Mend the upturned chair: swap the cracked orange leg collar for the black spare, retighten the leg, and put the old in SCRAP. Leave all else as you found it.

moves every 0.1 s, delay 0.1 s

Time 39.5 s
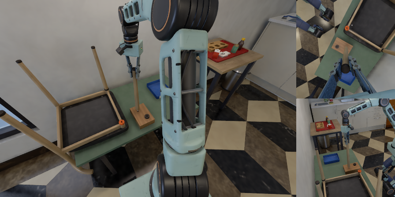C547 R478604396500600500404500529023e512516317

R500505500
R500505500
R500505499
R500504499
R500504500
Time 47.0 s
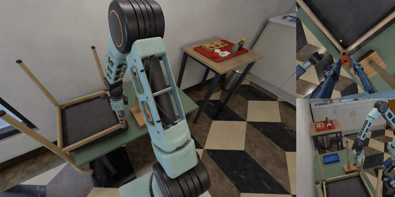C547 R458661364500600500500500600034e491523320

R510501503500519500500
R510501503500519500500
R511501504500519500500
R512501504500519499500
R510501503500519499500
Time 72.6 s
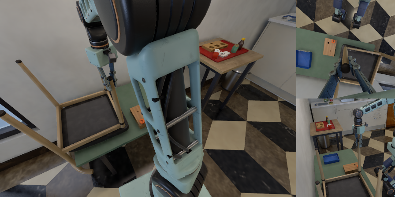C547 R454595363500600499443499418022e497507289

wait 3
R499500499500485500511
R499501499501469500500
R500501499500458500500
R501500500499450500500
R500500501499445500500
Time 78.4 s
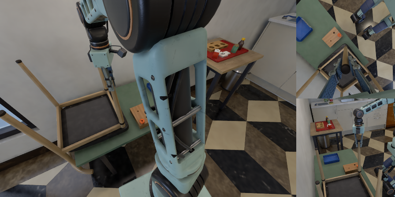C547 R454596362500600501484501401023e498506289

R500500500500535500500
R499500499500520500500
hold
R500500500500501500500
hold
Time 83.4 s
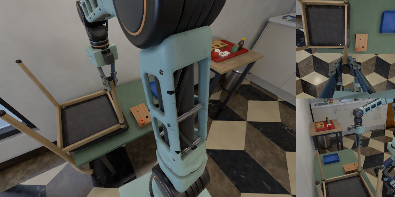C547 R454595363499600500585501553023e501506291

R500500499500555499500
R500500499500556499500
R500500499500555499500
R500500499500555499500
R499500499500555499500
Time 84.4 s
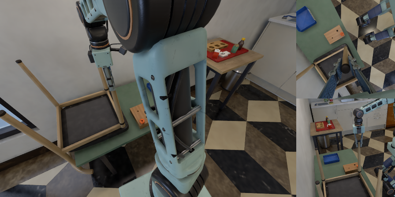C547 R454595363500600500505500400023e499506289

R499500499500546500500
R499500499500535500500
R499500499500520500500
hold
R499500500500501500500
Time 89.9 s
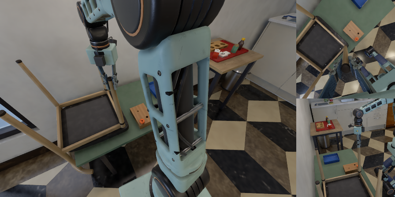C547 R454595362499600499596500473023e500506291

R500500501501555499500
R500500501501555499500
R500500501500556499500
R500500501500555500500
R500500501501556500500
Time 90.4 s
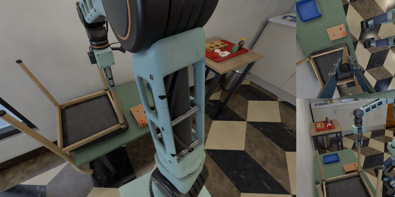C547 R454596363500600500526500403023e498506289

R500500500501554499500
R500500500501547499500
R500500500501536499500
R500500500501519500500
R500500500501507500500
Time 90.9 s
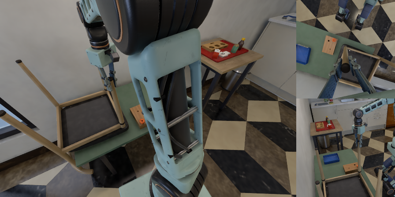C547 R454596363500600500446499416023e497507289

hold
hold
R500500500500488499511
R500500500500475499500
R500500500500463500500
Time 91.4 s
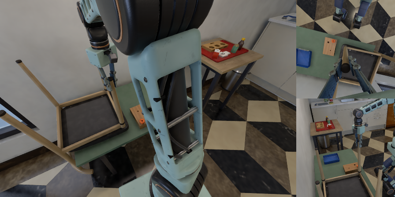C547 R454596363500600500455500411029e497507289

R501500500500453501500
R500500500500448501500
R500500500500447500500
R500500500500447500500
R500500500499447500500
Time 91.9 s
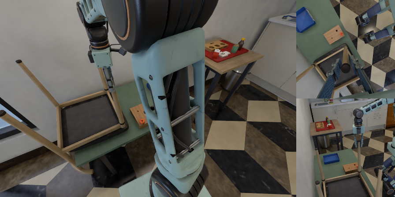C547 R454596363500600500543500410034e499506290

R501500500499448500500
R500500500500447500500
R500500499500447500500
R500500499499447500500
R500500500499447500500
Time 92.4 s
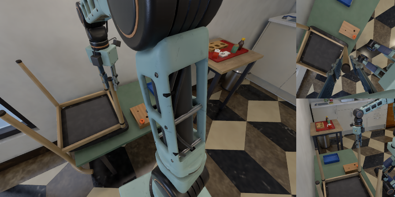C547 R454596362500600500599500487034e500506291

R500500501500447501500
R500500500500447501500
R501500500499447500500
R500500500499446500500
R500500500500447500500
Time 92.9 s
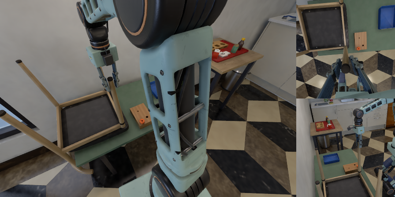C547 R454596363500600500564500577034e502506292

R500500500500447500500
R500500500500447500500
R500500500500447500500
R501500500499447500500
R500500500499447500500
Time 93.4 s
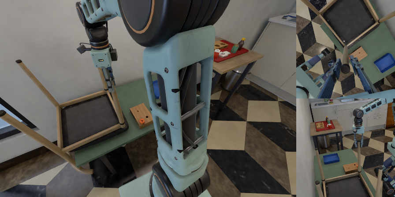C547 R454596363500600500470500595034e503506293

R500500500500449500500
R500500499500458501500
R500500500500472500480
R500500501500495500500
R500500500500517500500
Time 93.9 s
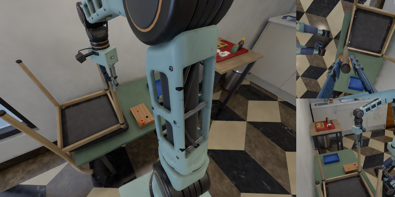C547 R454596363500600500414500551030e504506293

R500500500500536500500
R501500500500547500500
R501500500500551500500
R500500500500552499500
R500500500500553499500
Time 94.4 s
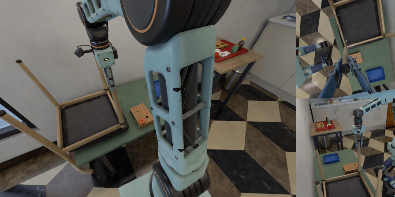C547 R454596363500600500474500596023e503506292

R500500500501553499500
R501500500501553500500
R501500500501553500500
R500500500501553499500
R500500500501552499500
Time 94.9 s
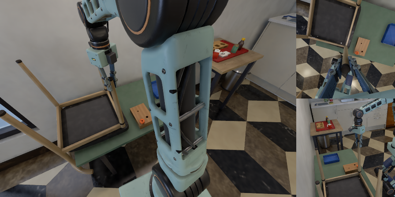C547 R454596363499600500567501575023e502506292

R500500500501553499500
R501500500501553499500
R501500500500552499500
R501500500500552499500
R500500500500553499500
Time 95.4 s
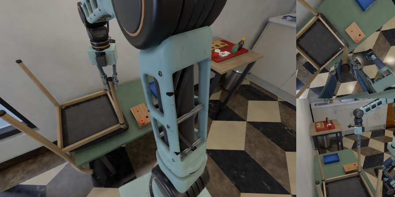C547 R454596363499600500599501485023e501506290

R500500500500552499500
R501500500500552499500
R501500500500551499500
R501500500500546499500
R501500500500539499500
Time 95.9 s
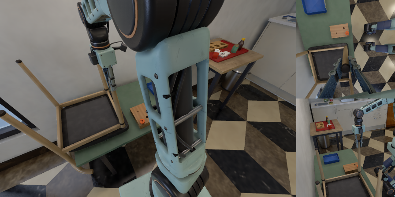C547 R454596363499600500545501411023e500506290

R500500500500532500500
R499500499500526500500
R499501500500520500500
R500500500500514500500
R500500500500508500500
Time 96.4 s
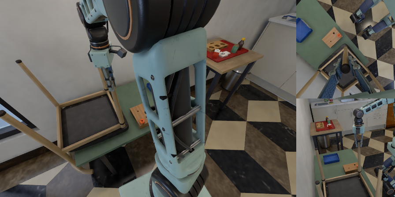C547 R454596363500600500498500400023e499506289

hold
hold
R500500500500502500540
R500500500500502500540
R500500500500501500540
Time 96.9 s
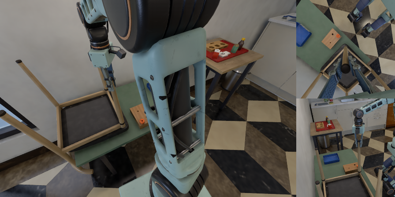C547 R454596363500600500493500400030e499506289

R500500500500500500534
hold
hold
R502500500
R512497499
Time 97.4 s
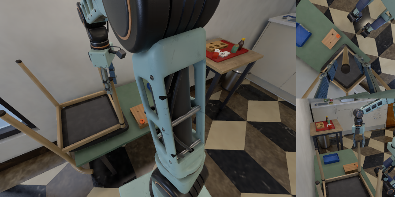C547 R454596363500600500493500400063e499506289

R524493499
R537493502
R545495506
R547503510
R543513512499499500500
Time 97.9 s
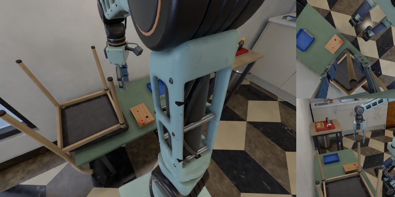C547 R474594365499600501493501400063e506504285

R531524510499493499500
R518533507500487499500
R509541505501484500500
R505547504500483500500
R502549503500483500500e485507519
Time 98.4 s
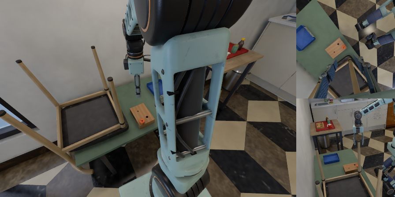C547 R484613369500600500516500401063e504506292

R501550503500483500500
R502550503501483500500
R503551503501483500500
R502549503500483500500
R502550503500483500500
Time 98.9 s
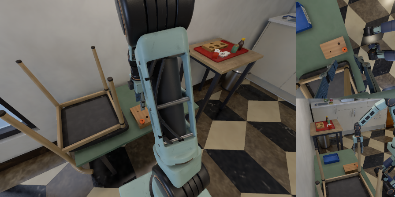C547 R486641371500600499547499412063e497513306

R502549503501483501500
R502547502501484501495
R501543502500488501500
R500537501500494500493
R501528501501498500500
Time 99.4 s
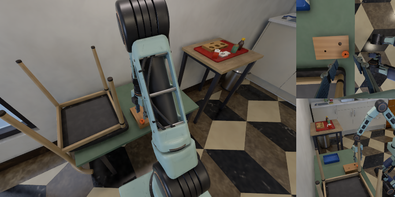C547 R486666372500600499567499426056e493524323

R500518500
R500508500
R500503500500500500500
hold
hold
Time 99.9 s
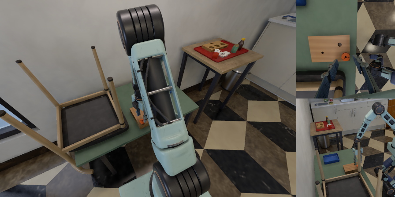C547 R486671372500600500567500426056e493527326

hold
R500511500500500500497
R500522500500500500492
R499524500
R499518500
R500510500
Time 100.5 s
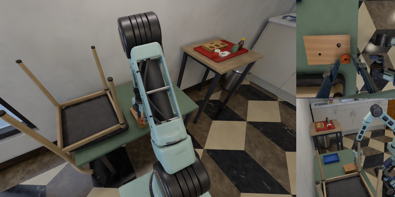C547 R486679372500600500567500426048e491532331

hold
hold
R500500500500500500482
R500500500
hold
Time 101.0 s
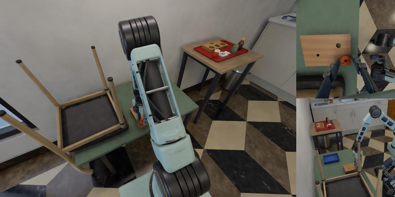C547 R486681372500600500567500426046e491533332

hold
hold
hold
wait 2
R502488504
R504477511501499500500
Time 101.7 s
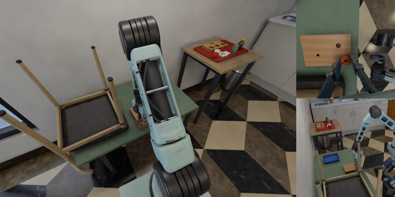C547 R486680372500600500567500426035e492532331

R509476525503496500500
R514483538504492500500
R517489546504490500500
R518493547505491499500
R518495548506490499500
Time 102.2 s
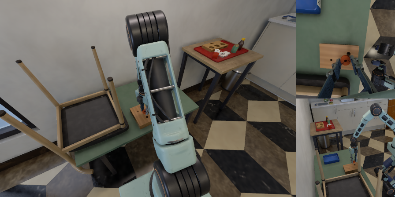C547 R493670390500600505576504435035e498532333

R518496548507489499500
R518498549508489499500
R518499548507489499500
R518499549507489498500
R518500548507490498500
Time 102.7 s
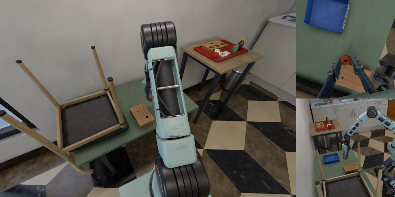C547 R503669416500599517588508452035e506540342

R517500549507490498500
R518499549507490497500
R518500548507490497500
R518502548506490497500
R518509547506490497500
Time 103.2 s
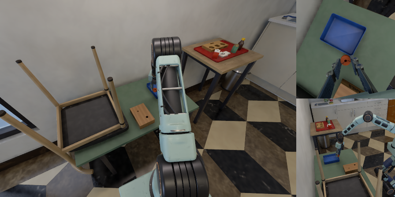C547 R513669443501596528595508471035e514555351

R516518542506491497500
R511531532
R507539521
R504538512502500500500
R502529507
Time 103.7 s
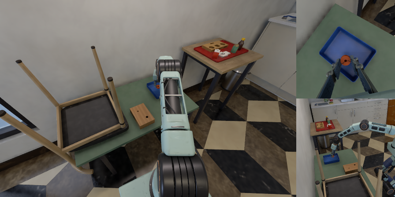C547 R520683460501594533598506481035e518580358

R500519503
R500513501500500500500
hold
hold
R500500500
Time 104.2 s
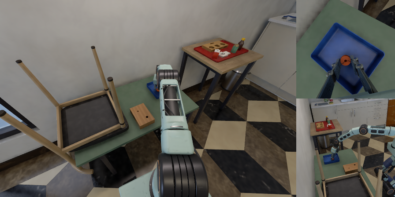C547 R520691462501594534598506482035e518586359

hold
hold
hold
R500500500500500500521
hold
hold
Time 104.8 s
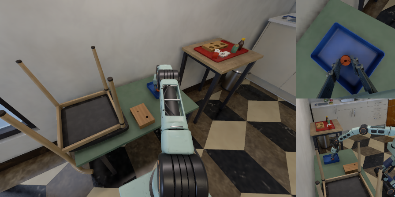C547 R520691462501594534598506482041e518586359

hold
hold
hold
R500492499500500500506
R500479497
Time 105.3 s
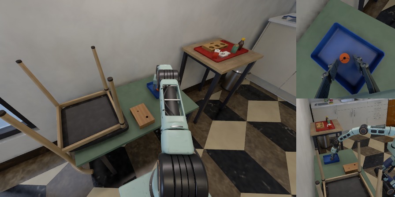C547 R520690462501594534598506482058e518585359

R500464493500500500522
R499453489
R499450486499500500540
R500454483499500500540
R500464483499500500540
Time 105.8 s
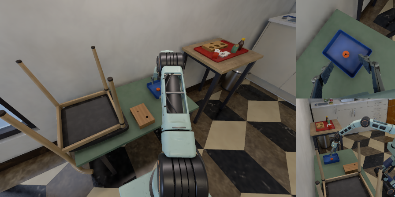C547 R520666456501594535598506482106e518560353

R500474487499500500532
R500485493
hold
hold
R500501500500500500500
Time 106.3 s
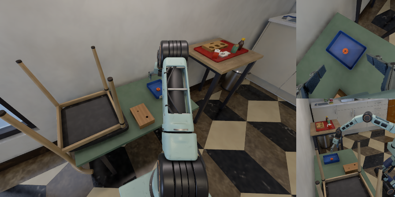C547 R520659452501594534598506482138e518553350

hold
hold
hold
hold
hold
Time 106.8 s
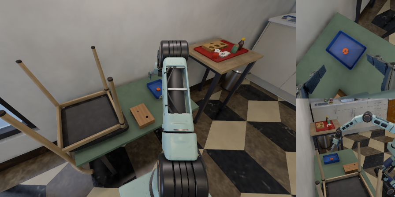C547 R520659452501594534598506482138e518553350

hold
hold
hold
hold
hold
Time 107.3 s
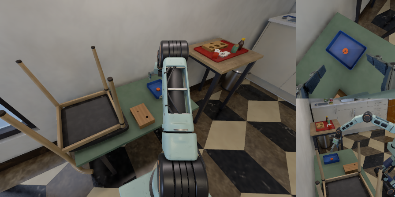C547 R520659452501594534598506482138e518553350

done
